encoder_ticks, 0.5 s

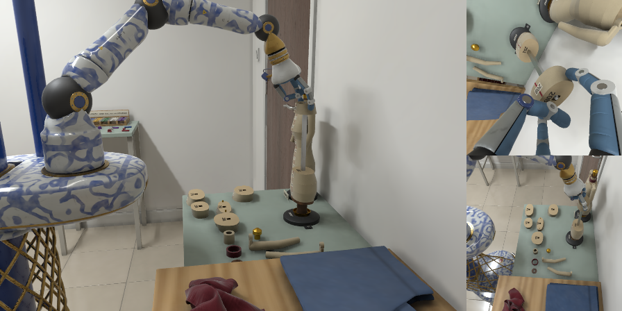R joints -44 46 -50 73 37 52 -5, 688 152 373, 41 0 -91, 91 -1 41, 68, tips 0 28 101, 45 20 148, -44 20 148. Torso joints 590. Base. Camera 331 -967 533, 13 96 -26, 99 -14 -2
1544,2566,1477,2879,2465,2645,1988,68,0,28,101,45,20,148,-44,20,148,590,0,0,2048

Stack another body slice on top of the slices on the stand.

1524,2567,1493,2958,2480,2536,1965,53,0,28,101,26,17,145,-25,17,145,590,0,0,2048
